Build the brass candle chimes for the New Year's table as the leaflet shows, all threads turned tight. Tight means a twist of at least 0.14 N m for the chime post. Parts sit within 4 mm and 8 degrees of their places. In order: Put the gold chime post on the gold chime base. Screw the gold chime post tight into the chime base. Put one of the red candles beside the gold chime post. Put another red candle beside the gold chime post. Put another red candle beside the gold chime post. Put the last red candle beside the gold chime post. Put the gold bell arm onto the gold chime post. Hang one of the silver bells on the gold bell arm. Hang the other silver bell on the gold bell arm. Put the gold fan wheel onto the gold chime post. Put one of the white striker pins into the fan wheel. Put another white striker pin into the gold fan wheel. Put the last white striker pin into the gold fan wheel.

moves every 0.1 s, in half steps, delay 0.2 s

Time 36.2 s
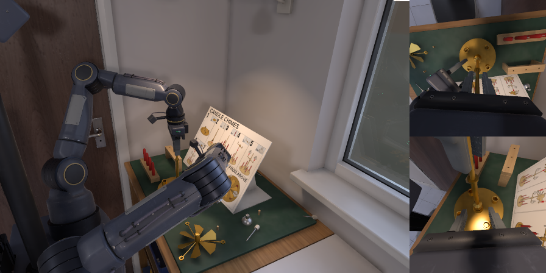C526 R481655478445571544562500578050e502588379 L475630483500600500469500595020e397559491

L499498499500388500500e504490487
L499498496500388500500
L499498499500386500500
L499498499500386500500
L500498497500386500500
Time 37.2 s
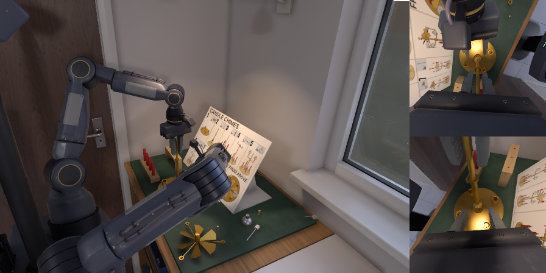C526 R481655478445571544562500578050e502588379 L474630483500600500421499438020e398552481

L499498496500386500500e506498494
L500498497500386500500
L499500499500390500500
L499498499500386500500
L499498499500386500500
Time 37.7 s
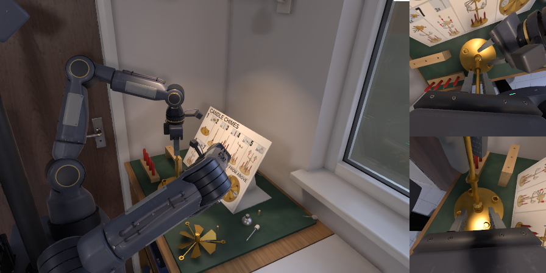C526 R481655478445571544562500578050e502588379 L475630483500600500523500403020e399551478

L499498499500386500500
L499498499500386500500
L499498499500390500500
L499500496501386499500
L499500496501386499500
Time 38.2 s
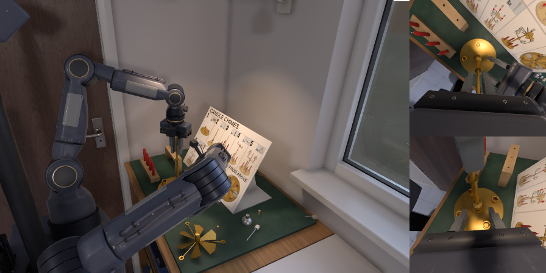C526 R481655478445571544562500578050e502588379 L475630483500600500595500470020e400549475

L499498499500388500500
L499498499500388500500
L499498499500386500500
L499498499500388500500e504498496
L499498499500394500500
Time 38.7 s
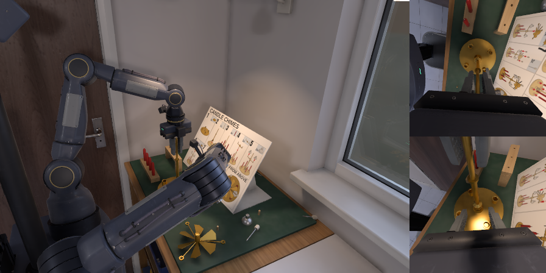C526 R481655478445571544562500578050e502588379 L475630483500600500581500559020e400548471

L499500499500432500500
hold
hold
L497498497500500500480
hold
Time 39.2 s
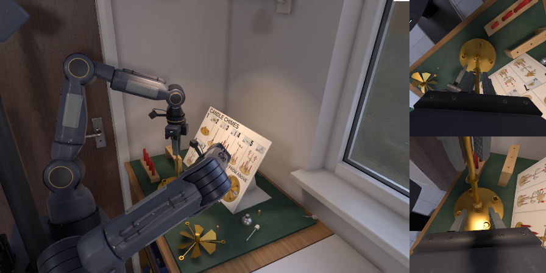C526 R481655478445571544562500578050e502588379 L475630483500600500523500597020e401547470

hold
hold
hold
hold
L499498499500508500500
L499498499500546500500
